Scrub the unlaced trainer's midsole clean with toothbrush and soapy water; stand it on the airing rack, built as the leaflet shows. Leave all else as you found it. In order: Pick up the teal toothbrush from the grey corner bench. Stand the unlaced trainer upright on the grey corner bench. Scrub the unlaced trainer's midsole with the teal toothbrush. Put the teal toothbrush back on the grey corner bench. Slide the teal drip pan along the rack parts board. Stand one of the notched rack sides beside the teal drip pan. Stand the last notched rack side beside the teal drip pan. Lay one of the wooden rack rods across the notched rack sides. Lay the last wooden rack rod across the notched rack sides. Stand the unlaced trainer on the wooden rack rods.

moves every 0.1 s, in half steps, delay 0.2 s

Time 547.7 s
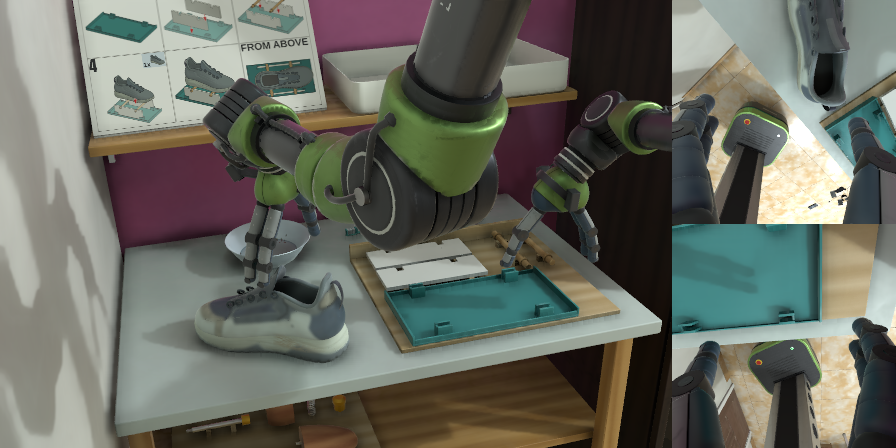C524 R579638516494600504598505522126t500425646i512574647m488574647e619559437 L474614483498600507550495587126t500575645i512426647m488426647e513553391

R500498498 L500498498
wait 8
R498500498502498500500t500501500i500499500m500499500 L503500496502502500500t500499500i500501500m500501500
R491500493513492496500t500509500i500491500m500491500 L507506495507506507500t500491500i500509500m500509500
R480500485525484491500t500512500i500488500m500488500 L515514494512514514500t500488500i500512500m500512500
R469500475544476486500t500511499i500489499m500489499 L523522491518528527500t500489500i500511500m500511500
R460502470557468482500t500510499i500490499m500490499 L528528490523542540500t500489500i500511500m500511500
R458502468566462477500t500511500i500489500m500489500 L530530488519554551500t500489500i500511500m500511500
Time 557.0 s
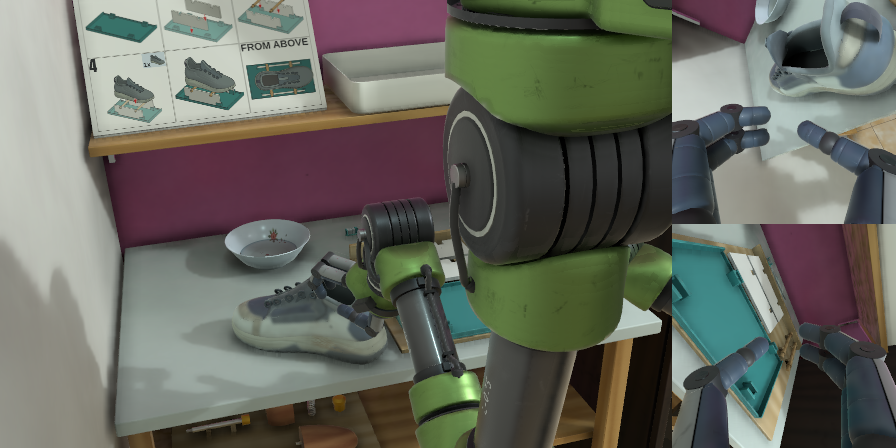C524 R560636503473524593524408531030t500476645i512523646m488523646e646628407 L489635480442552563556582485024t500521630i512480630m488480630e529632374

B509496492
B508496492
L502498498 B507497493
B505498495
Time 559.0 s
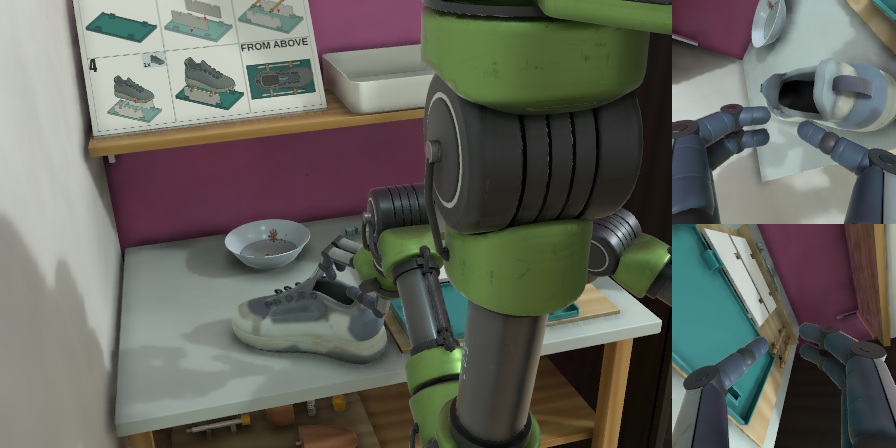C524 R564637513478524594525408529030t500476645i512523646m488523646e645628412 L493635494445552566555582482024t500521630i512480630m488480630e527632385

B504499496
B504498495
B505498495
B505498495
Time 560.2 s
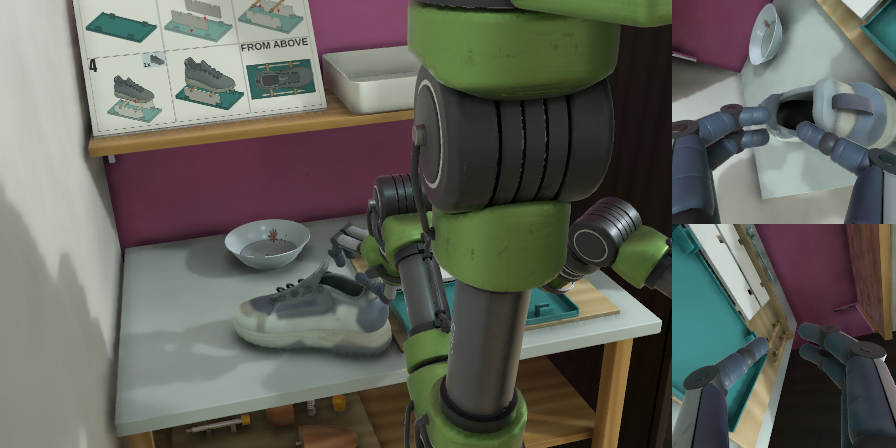C524 R569636520482524595526408528030t500476645i512523646m488523646e645628416 L497634504448552568554581480022t500519628i512480630m488480630e526632394

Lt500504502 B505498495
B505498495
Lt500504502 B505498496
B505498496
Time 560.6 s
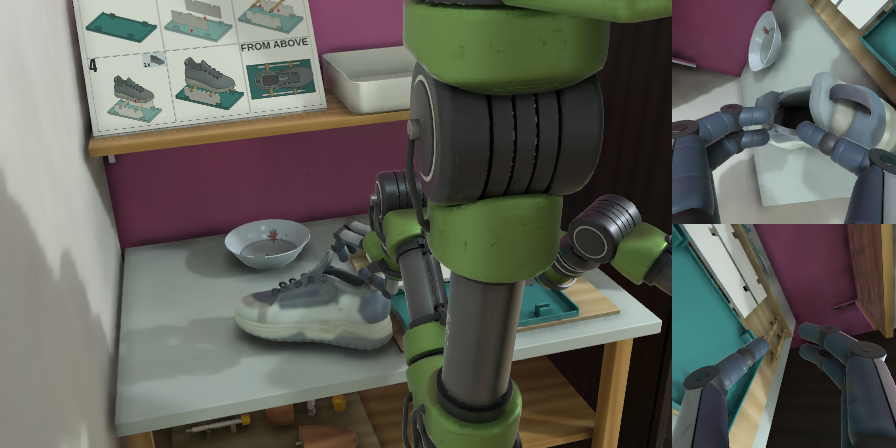C524 R570637523483524596527408528030t500476645i512523646m488523646e645628417 L498634507449552569554581479023t500520629i512480630m488480630e526632397

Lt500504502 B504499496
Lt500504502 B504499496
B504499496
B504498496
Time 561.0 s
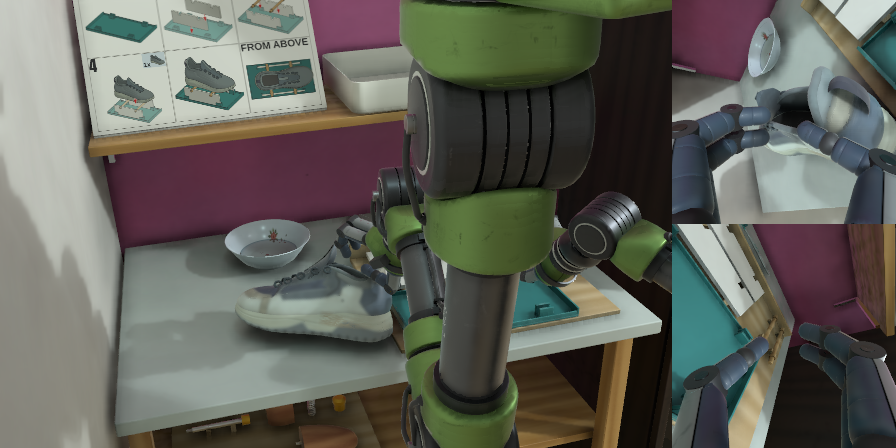C524 R572637525484524596527408528030t500476645i512523646m488523646e645628419 L499634511450552570554581478023t500520629i512480630m488480630e525632400

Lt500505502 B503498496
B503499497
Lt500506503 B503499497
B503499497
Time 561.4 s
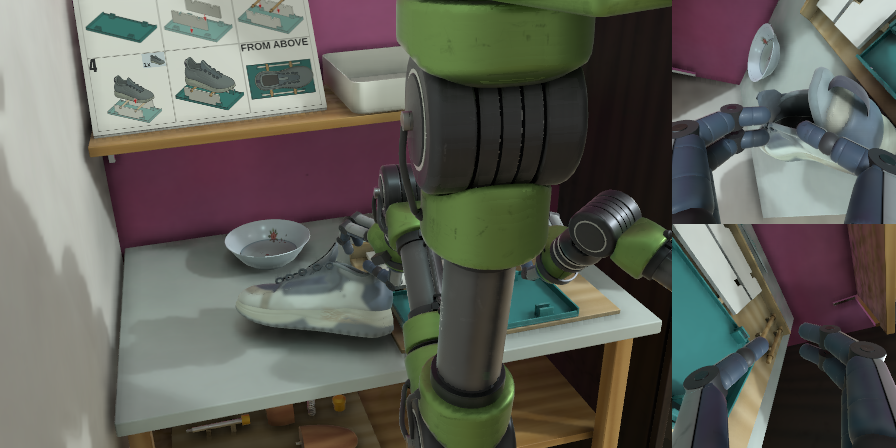C524 R573637527485524596527408527030t500476645i512523646m488523646e645628420 L500634514451552570554581478023t500520629i512480630m488480630e525632403

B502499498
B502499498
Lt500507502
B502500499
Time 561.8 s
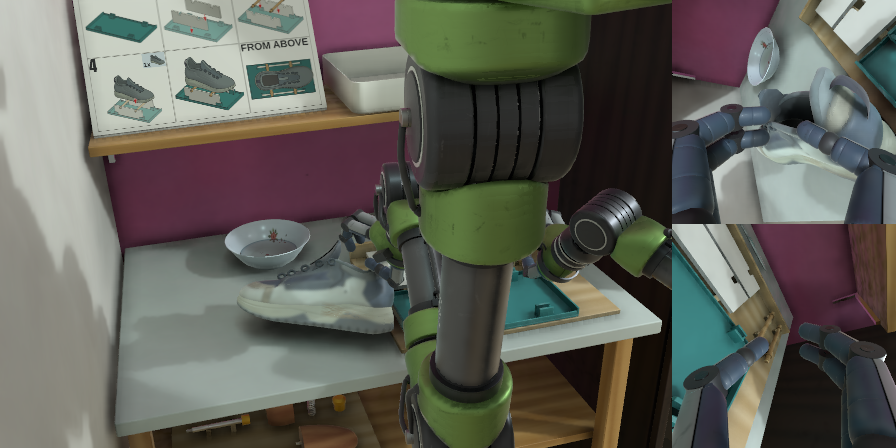C524 R574637528486524596528408527030t500476645i512523646m488523646e645628420 L501634515451551571553581477023t500520629i512480630m488480630e525632404

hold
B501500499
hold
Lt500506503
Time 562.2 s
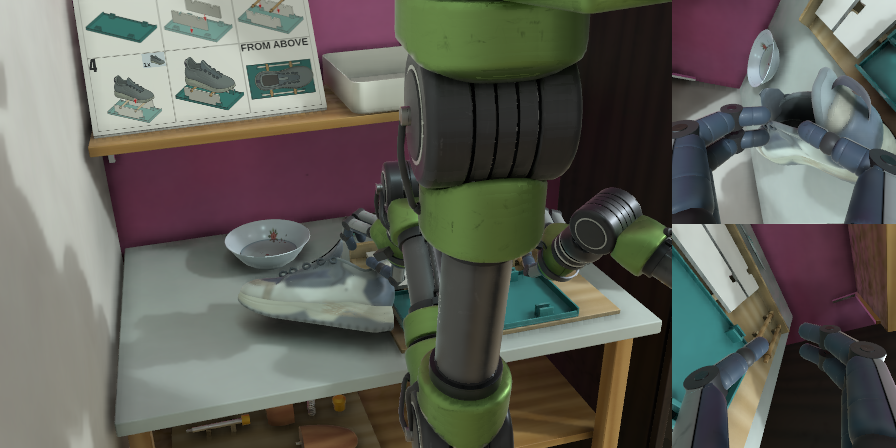C524 R574637529486524596528408527030t500476645i512523646m488523646e645628421 L501634516452551571553581477024t500521629i512480630m488480630e525632405

B501499499
B503498497
B505498495
Lt500506502 B506498494
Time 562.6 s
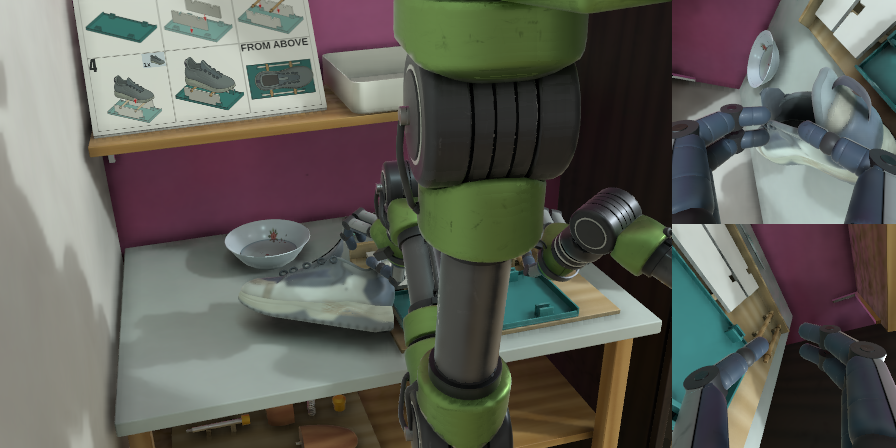C524 R574636529487524596528408527030t500476645i512523646m488523646e645628421 L502634517452551571553581477024t500521630i512480630m488480630e525632406

B507497493
B508497492
B509497492
Lt500498499 B510496491
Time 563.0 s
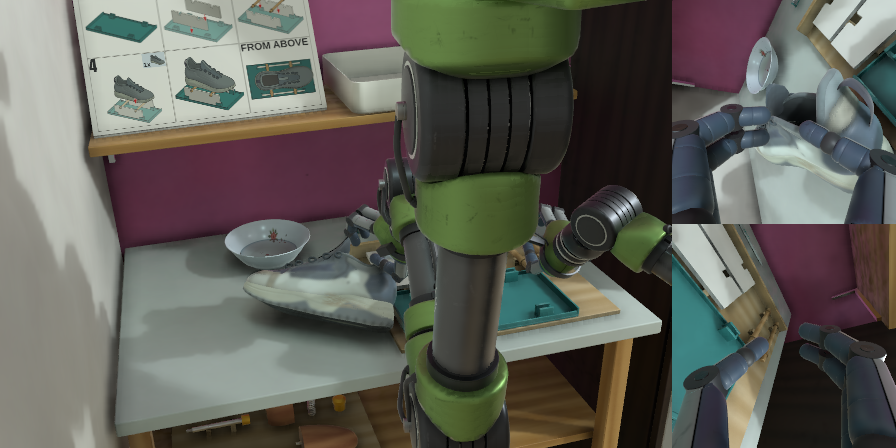C524 R576637531488524596528408527030t500476645i512523646m488523646e646628423 L503634520453551572553581476025t500522630i512480630m488480630e525632409

Lt500495498 B510496491
Lt500495498 B510496491
B509497491
B509497491
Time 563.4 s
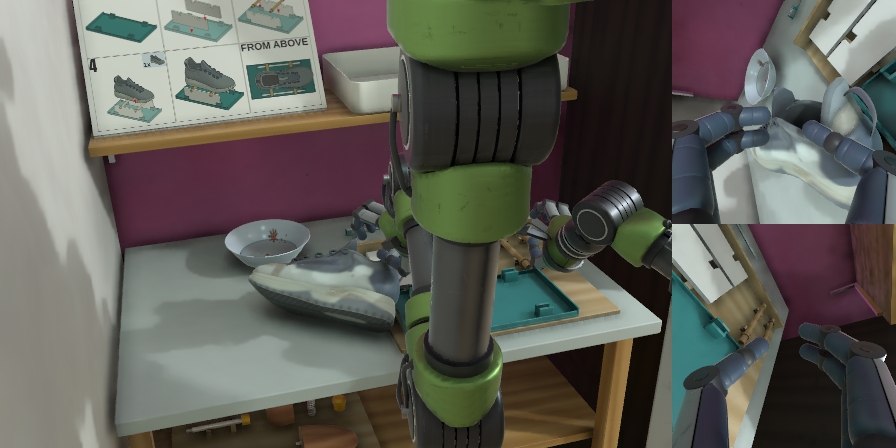C524 R579636536491524597529408526030t500476645i512523646m488523646e646628425 L506635526455552573552581475028t500525631i512480630m488480630e525632415

B508497492
B508497493
B507497494
B505498495
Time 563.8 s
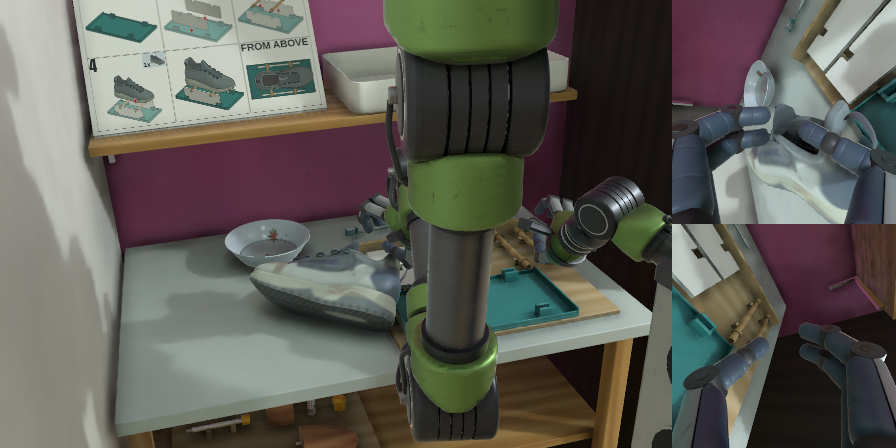C524 R582637541493524597530408525030t500476645i512523646m488523646e646628428 L509635533457552574551582473025t500522630i512480630m488480630e525632420

B503498496
B502499497
B503499497
B512496489
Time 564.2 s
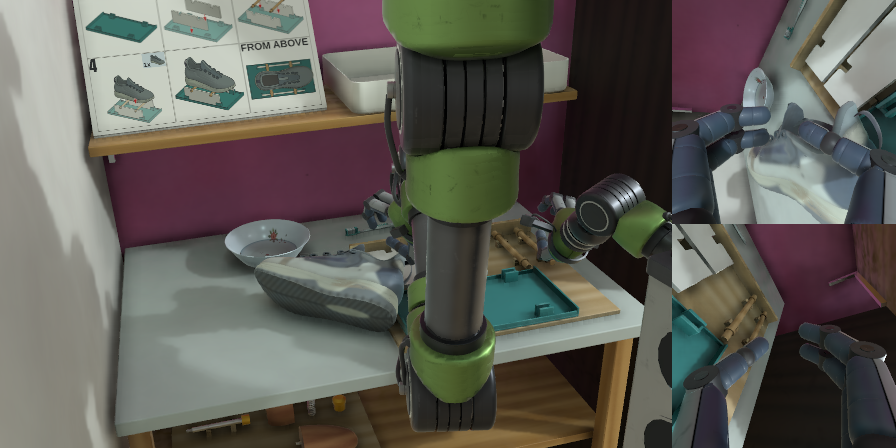C524 R585637543495524597530408525030t500476645i512523646m488523646e646628429 L511635537458552575551581472025t500522630i512480630m488480630e525632424

B526490475
B538484464
B542482460
B537485465
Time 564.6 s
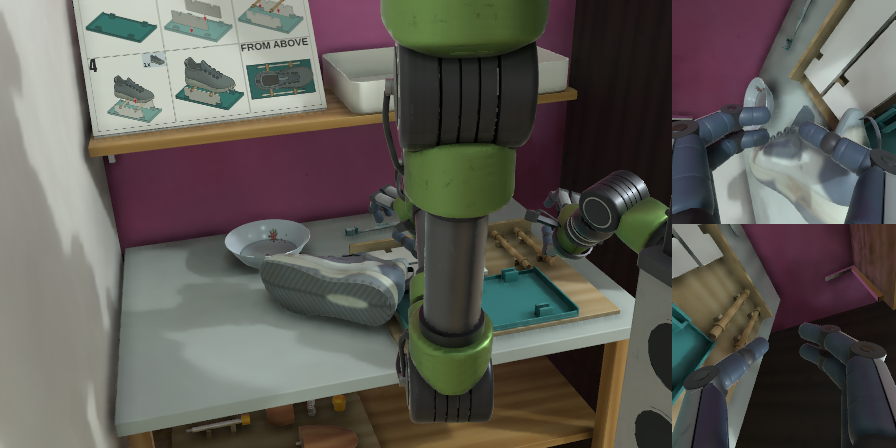C524 R589635547499523597531408523030t500476645i512523646m488523646e647628433 L515634543461551577550582471025t500522630i512480630m488480630e525632432

B524490476
hold
hold
hold
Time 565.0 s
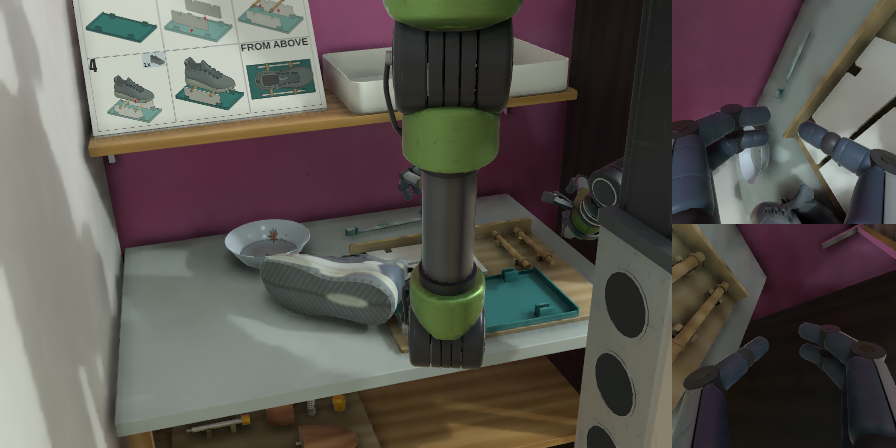C524 R604638566508525597533408521030t500476645i512523646m488523646e649628442 L530636569468552579547581465025t500522630i512480630m488480630e528632454

hold
hold
hold
hold
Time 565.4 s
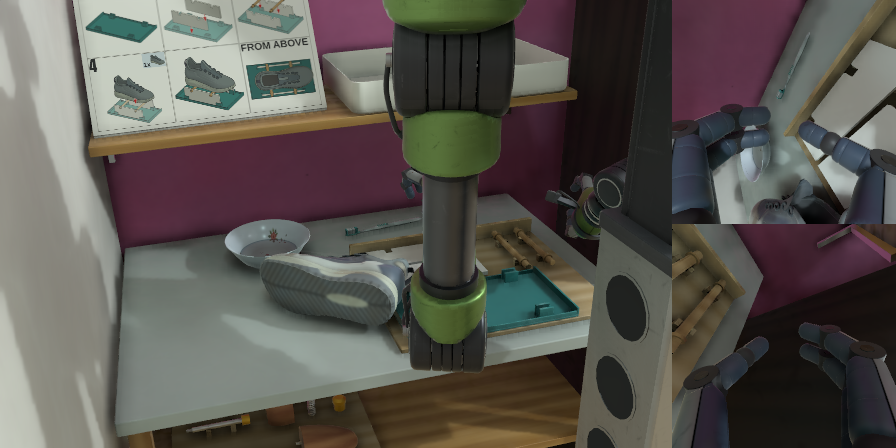C524 R604636562508524597533408520030t500476645i512523646m488523646e649628442 L530634566469551580547582466025t500522630i512480630m488480630e528632453

hold
hold
hold
hold
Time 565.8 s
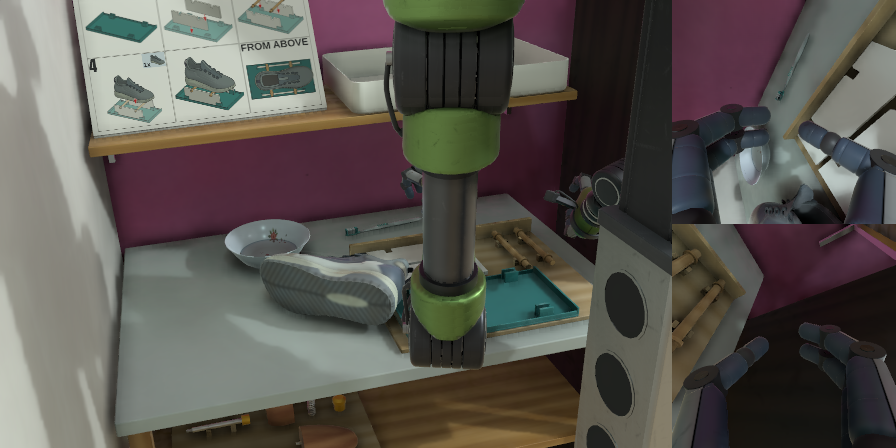C524 R604637564508524597533408520030t500476645i512523646m488523646e649628442 L530635568469552580547582466025t500522630i512480630m488480630e528632454

hold
hold
R495492491505492493500 L498502516507512507500
R490486482508482483500 L493506535516526516500
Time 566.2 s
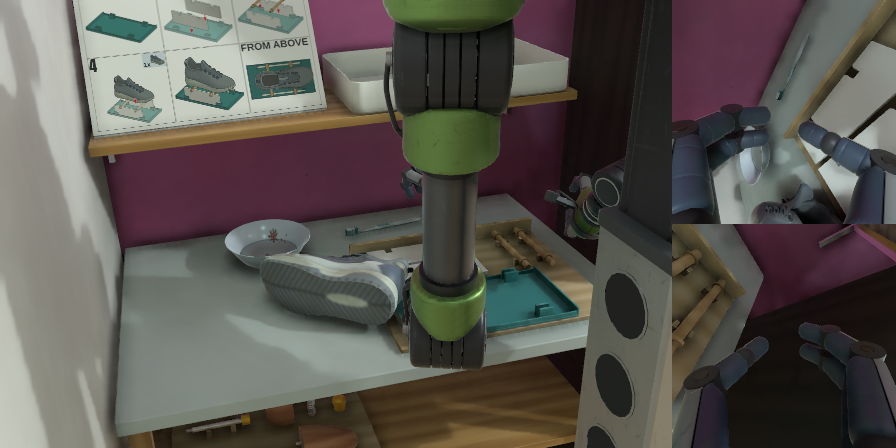C524 R604637564508524597533408520030t500476645i512523646m488523646e649628442 L530635568469552580547581466025t500522630i512480630m488480630e528632454

R485482476514472474500 L487510561526544528500
R482478471517468468500 L482512574533556539500
R478478471521470469500 L481512578533564549500
R478478473522474473500 L480512574532566557500
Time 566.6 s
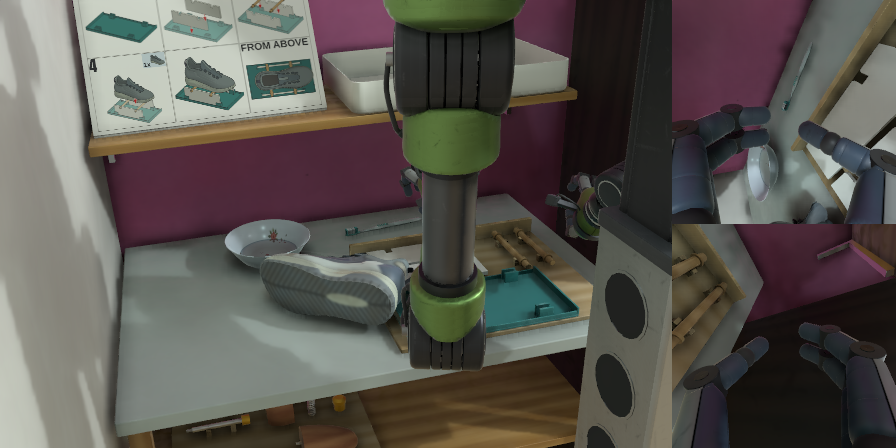C524 R602635562502520598525405519030t500476645i512523646m488523646e651627440 L529635573475544586536587467025t500522630i512480630m488480630e528632453

R477478477523480479500 L480512568532568563500
R479480479525484483500 L479512562529566569500
R478480481526488487500 L480512554528564575500
R480482481528488490500 L479510548525562578500
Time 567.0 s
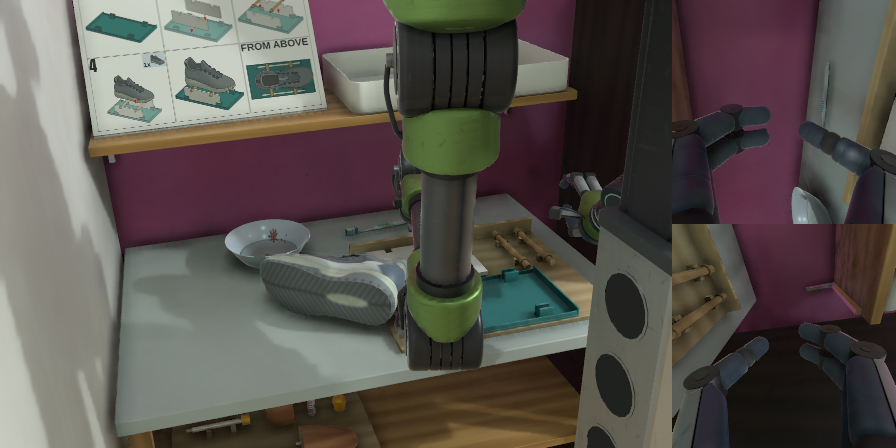C524 R598631558489509599506401510030t500476645i512523646m488523646e657625436 L527637586500523597497597477025t500522630i512480630m488480630e527632453

R482480481532486490500 L480508544525562580500
R482480481534484489500 L480506542523560584500
R481480479537480481500 L480506542520556586500
R479478479540478473500 L480510544518552589500
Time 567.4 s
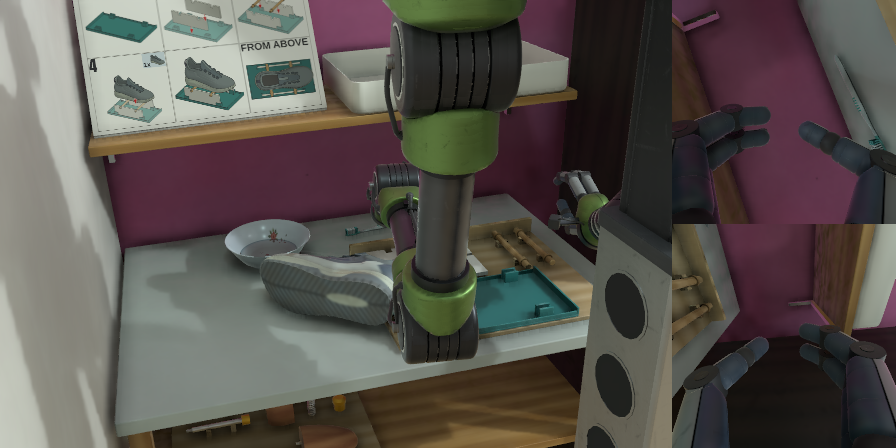C524 R595628555482495598499400494030t500476645i512523646m488523646e662623435 L524639595529515595452588501025t500522630i512480630m488480630e525631458

R481478479541476463500 L479520546512548590500
R480476483541478455500 L481530548503546591500
R482480487539482449500 L483542548495544590500
R481480489538486447500 L485550546488542587500
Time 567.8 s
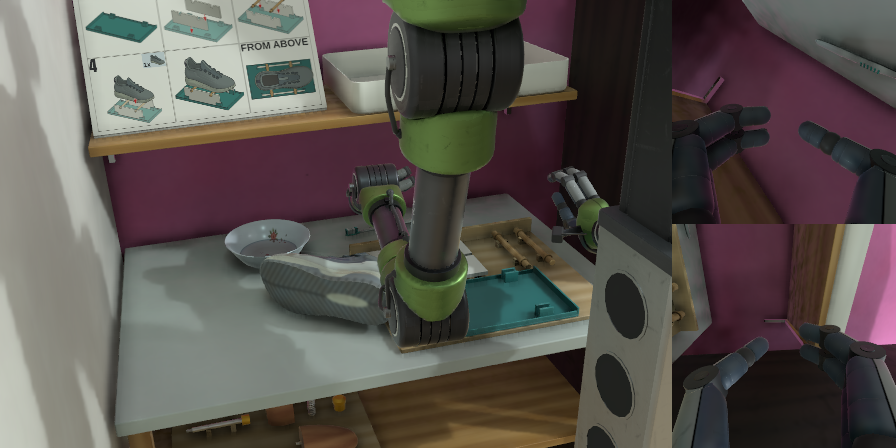C524 R591624552468477592488405472030t500476645i512523646m488523646e666620433 L521641603548525584420553529025t500522630i512480630m488480630e522629466

R483482494533488452500 L490556541482540584500
R482484496528490458500 L497556534476540582500
R484486496525492465500 L504552529473540579500
R486486496522494473500 L507548523471542577500
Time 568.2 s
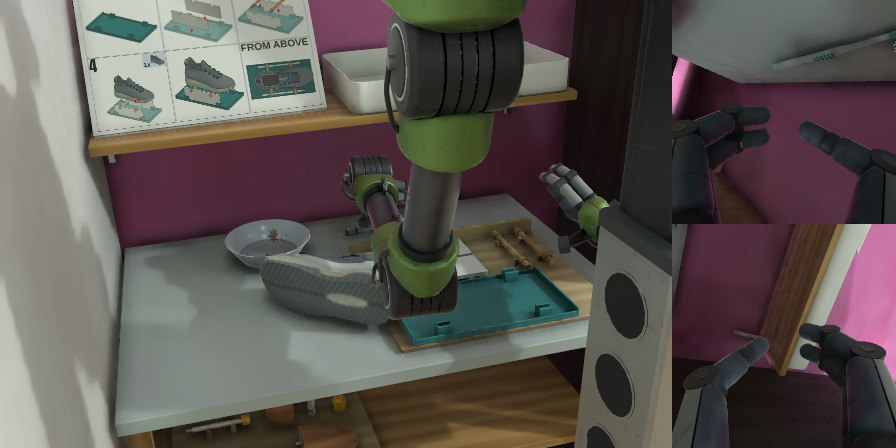C524 R588620550452470582466420450030t500476645i512523646m488523646e666619431 L519650610547554570414512549025t500522630i512480630m488480630e521625478

R486488496517494478500 L511542520469544574500
R486488496515494482500 L512536516469544574500
R486488496514494486500 L514526512467546574500
R489490494512492490500 L513518508468546570500
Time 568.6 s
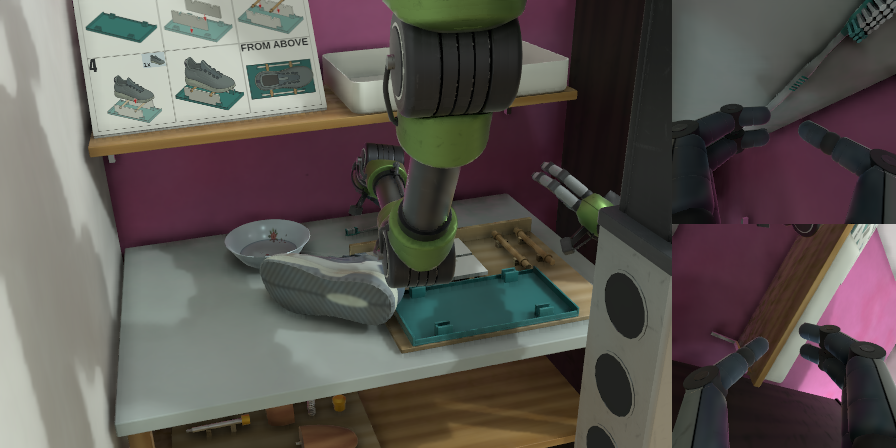C524 R585618549443469576455435439030t500476645i512523646m488523646e665620430 L519659615531582548429486569025t500522630i512480630m488480630e522619489

R489492494509494493500 L511510506471542561500
R491494495507494495500 L510504503477534549500
L506502501486520530500
L504498501494510515500
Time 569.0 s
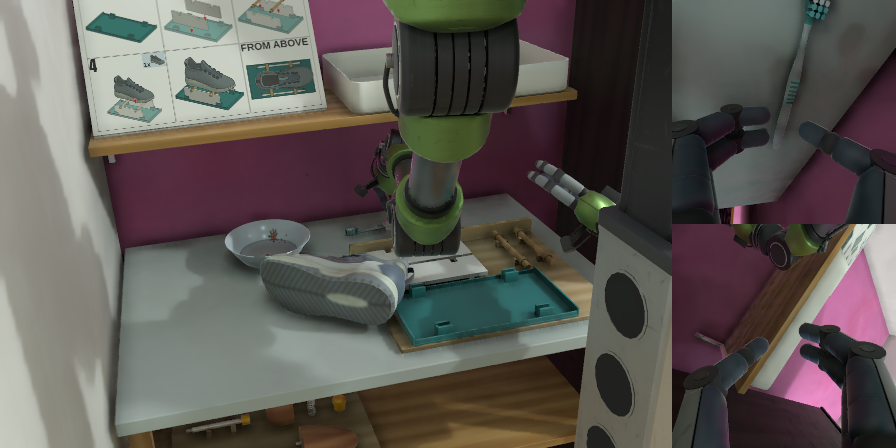C524 R583617549438468571453442433030t500476645i512523646m488523646e664620430 L521664616504596527458477588025t500522630i512480630m488480630e526612499

R498498498
hold
hold
hold
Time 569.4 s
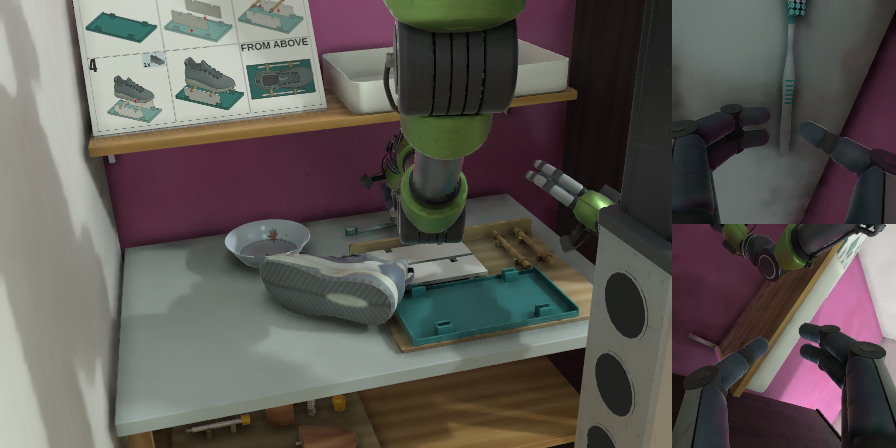C524 R582616549436468570453444431030t500476645i512523646m488523646e663620430 L521664616493598521470478593025t500522630i512480630m488480630e528610502

hold
L507504505496498499500
L517510510494496497500
L527518520490494497500
L533524523486492496500
L527522520488494496500
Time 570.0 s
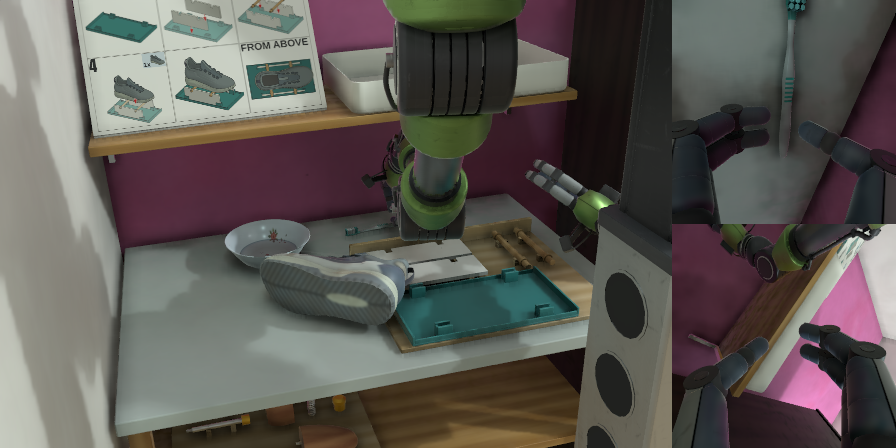C524 R582616549436468570453444431030t500476645i512523646m488523646e663620430 L522665617494598519469480593025t500522630i512480630m488480630e529608504

L517522510492496497500
L508518503496498497500
L502514500
hold
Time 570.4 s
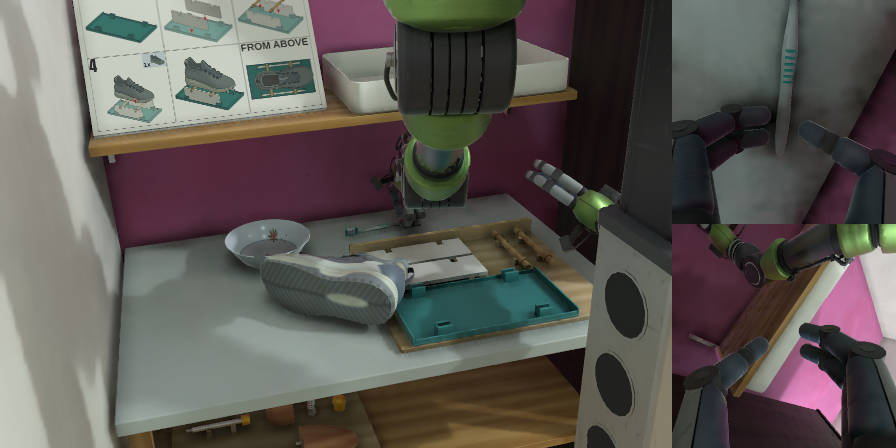C524 R582616549436468570454444431030t500476645i512523646m488523646e663620430 L527669621495599512465487593025t500522630i512480630m488480630e531599513

hold
hold
Li500500501m500500501
hold
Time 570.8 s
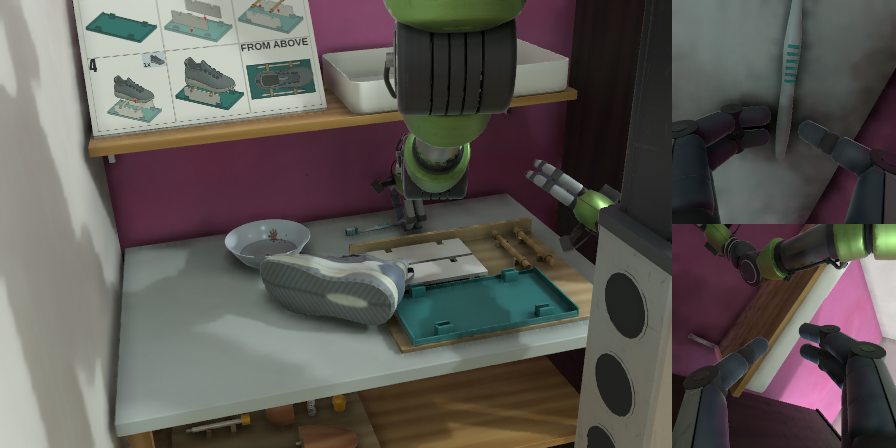C524 R582616548436467570454444431030t500476645i512523646m488523646e663620430 L527671621496599512464487593024t500522630i512480630m488480630e531597514

hold
Lt500495500i500504501m500504501
hold
Lt500495500i500505500m500505500
Lt500495500i500505500m500505500
Lt500495500i500505500m500505500
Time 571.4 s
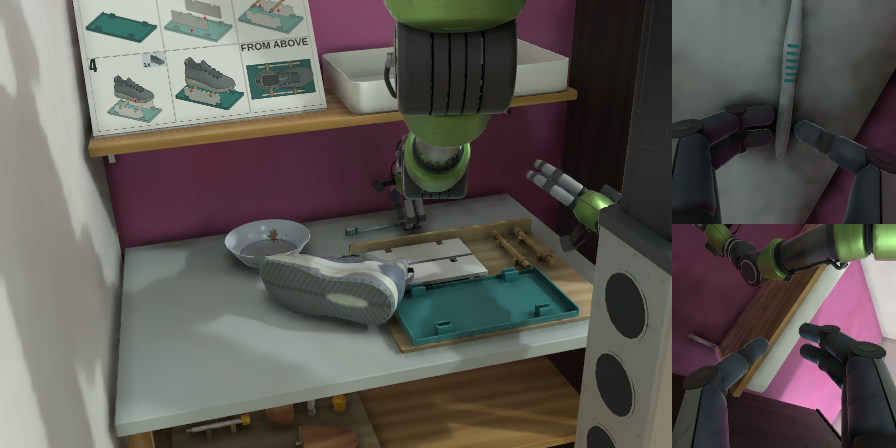C524 R582616549436467570454444431030t500476645i512523646m488523646e663620430 L527671621496599512464488593017t500517630i512483630m488483630e531597514

Lt500495500i500504501m500504501
Lt500499500i500499501m500499501
Lt500498498i500501499m500501499
Lt500495496i500503498m500503498
Lt500493496i500504498m500504498
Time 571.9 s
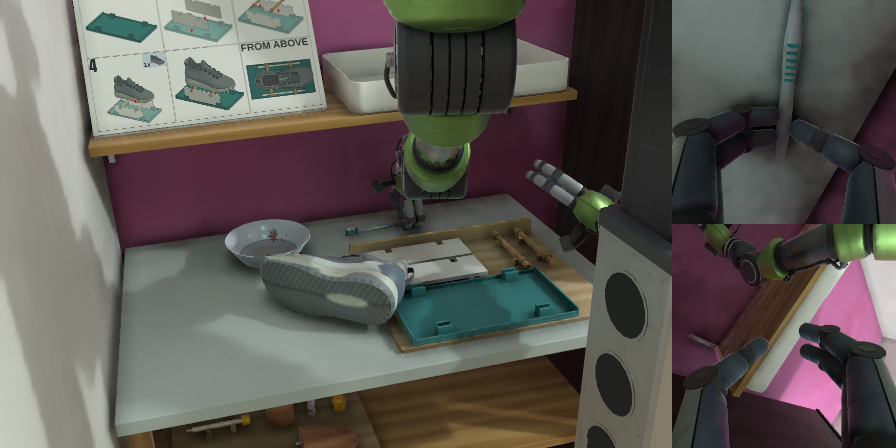C524 R582616549436467570454444431030t500476645i512523646m488523646e663620430 L527671621496599512464487593009t500513630i512488631m488488631e531597514

hold
Li500505498m500505498
hold
hold
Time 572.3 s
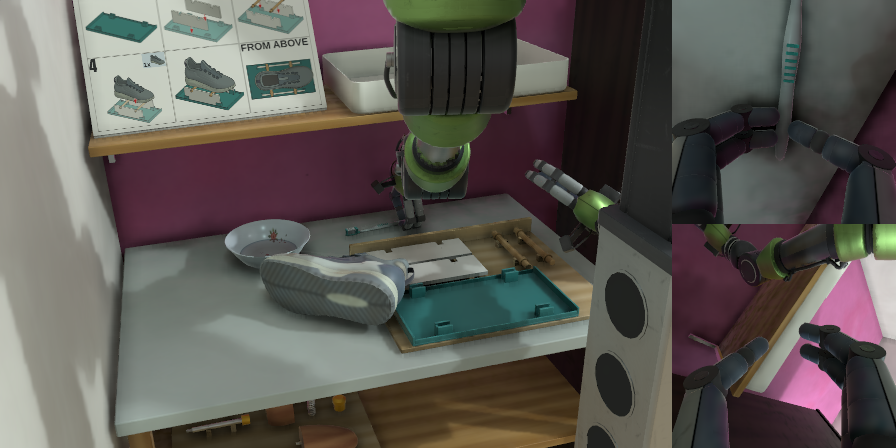C524 R582616549436467570454444431030t500476645i512523646m488523646e663620430 L527671621496599512464487593007t500512629i512488630m488488630e531597514

R501498496502500498500 L499496496
R501498492503500496500 L501488496
R502496488505498493500 L503476496504500503500
R500494484506498489500 L506462497510500501500
R501494482506496489500 L512452500521496493500
R499496482505496491500 L517444506531494480500
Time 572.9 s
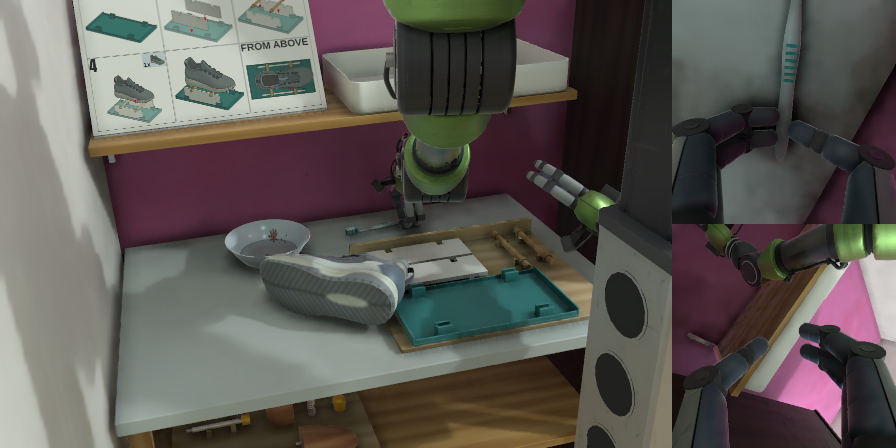C524 R582616548435468569453446431030t500476645i512523646m488523646e664620429 L527670621495599512465487593007t500512629i512488630m488488630e531598513

R496496483505496493500 L522442517540490463500
R496496485505498493500 L523440525545488450500
R496496487505498493500 L522436527549488440500
R496498487503496494500 L521430523552488435500
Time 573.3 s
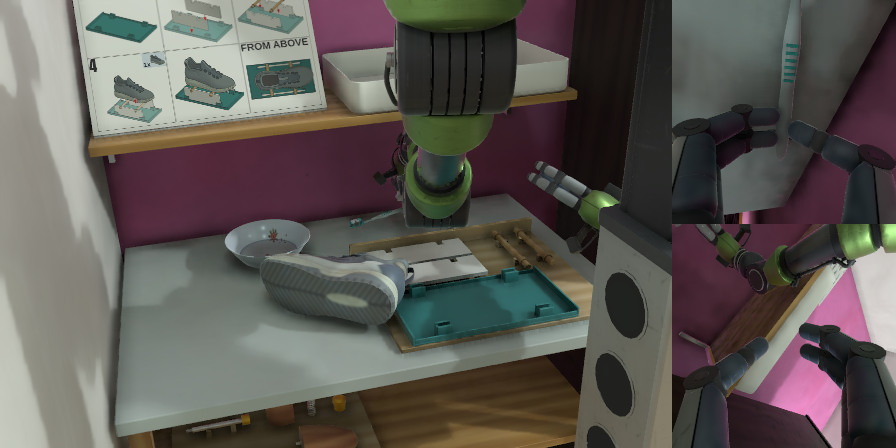C524 R582615545432470567451451428030t500476645i512523646m488523646e665618428 L530661622503596527460477589007t500512629i512488630m488488630e530607506

R494496487503496494500 L520422517550488432500
R494496485503496494500 L517414508548488430500
R492496485505496495500 L513412496545488427500
R494496487505494495500 L507416481541488425500
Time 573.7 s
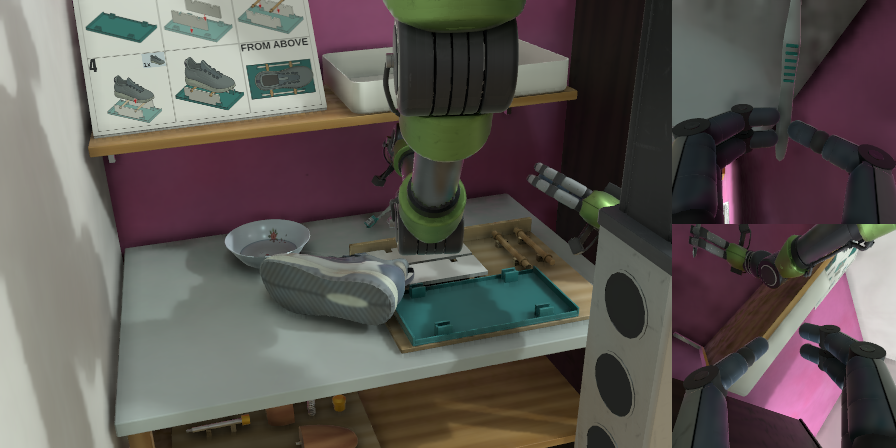C524 R582615543430471565451454426030t500476645i512523646m488523646e666618427 L535650628532578553444470577007t500512629i512488630m488488630e527614498

R492496487505494495500 L502420468537490420500
R492496487505494495500 L500424458534490418500
R490496486505494495500 L494434443526490415500
R491496489505494497500 L492446428519492410500
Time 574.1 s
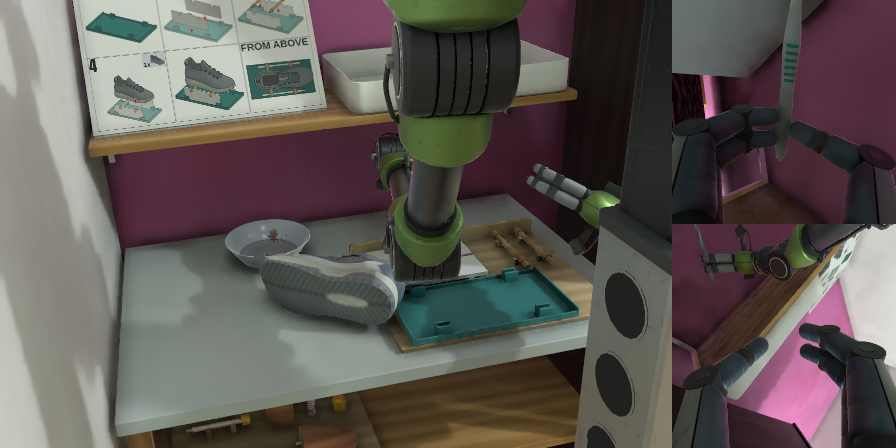C524 R580614541427472562451457424030t500476645i512523646m488523646e667617426 L537635626554544572428479566007t500512629i512488630m488488630e524620488

R491496491505494495500 L490462416509494406500
R491496493505494495500 L491474406500498401500
R489496492507494495500 L494486400490500400500
R491496495507496495500 L498496397480504398500
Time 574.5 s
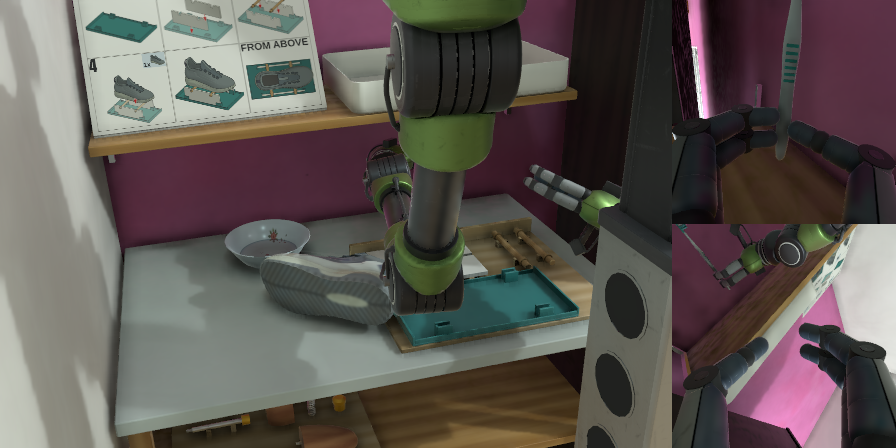C524 R579614540424472559453461421030t500476645i512523646m488523646e667617426 L536625616562505578422511561007t500512629i512488630m488488630e523626476

R490498497507496495500 L502500397472506397500
R490496499507496495500 L508502400464510398500
R490496501507496495500 L513500405456514399500
R490496501507498495500 L519496410451516400500
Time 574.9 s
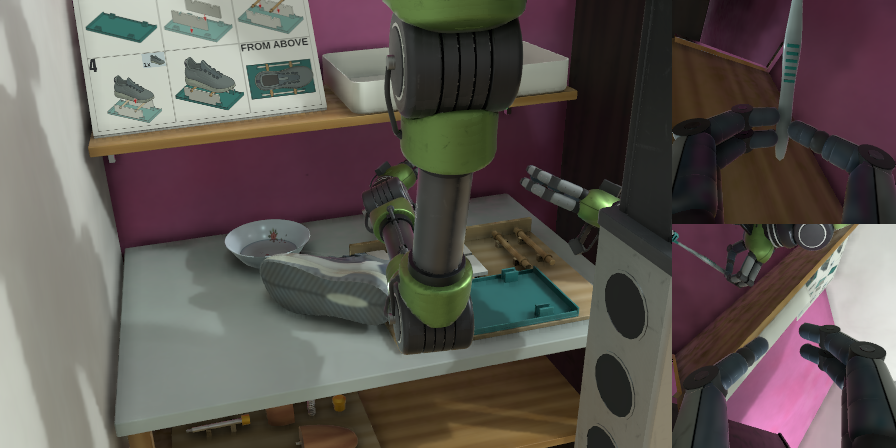C524 R577613539422472556454465419030t500476645i512523646m488523646e666617426 L535623602557479579438552559007t500512629i512488630m488488630e524631459

R492496501507498493500 L522488416445518403500
R492496501507498493500 L525480425441518405500
R492496503 L526472433436518408500t500496498i500505497
R492496503505500495500 L527470439434516412500
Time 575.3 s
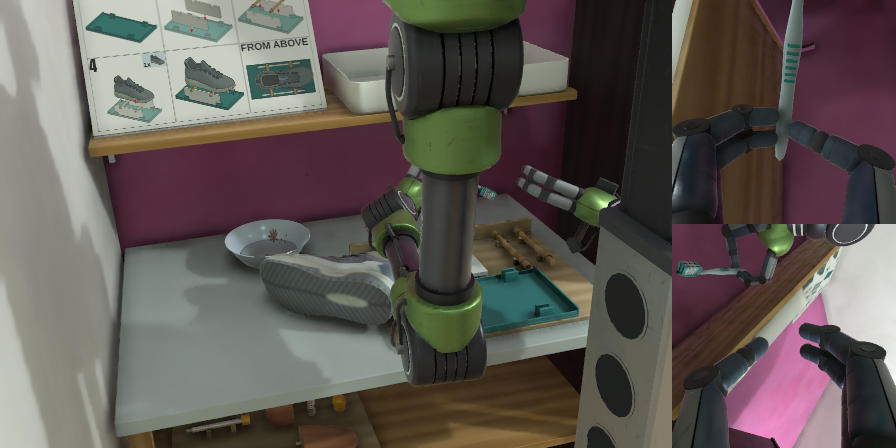C524 R575613539420473553455470416030t500476645i512523646m488523646e665618427 L538622584545468583491591540007t500512629i512488630m488488630e526633446

R493498505505500495500 L530472442429516417500
R493498505505500495500 L536480442426516423500
R495498505 L543490437423518429500
R493498505502498498500 L548500430420518434500
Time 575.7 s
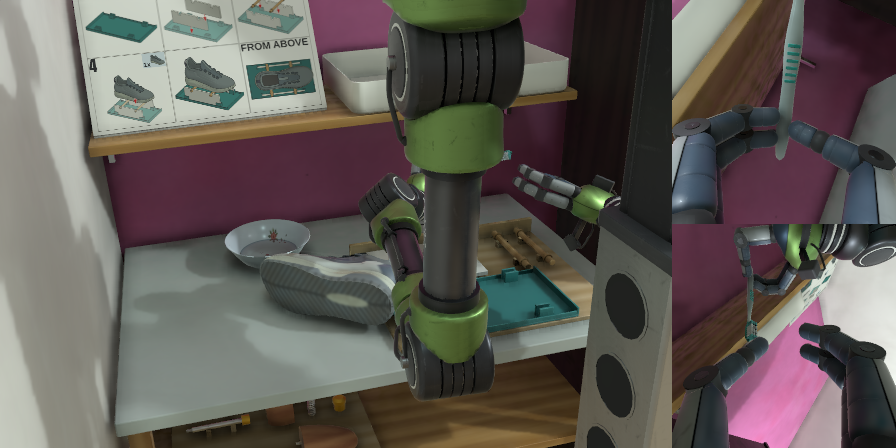C524 R574613540419474552454474415030t500476645i512523646m488523646e664619428 L542618574538479590543590503007t500512629i512488629m488488630e527633440

R495498505 L552506418419520442500
R495498505502500498500 L555510411418522448500
R495500505 L550512416429520458500
L540510431442518468500
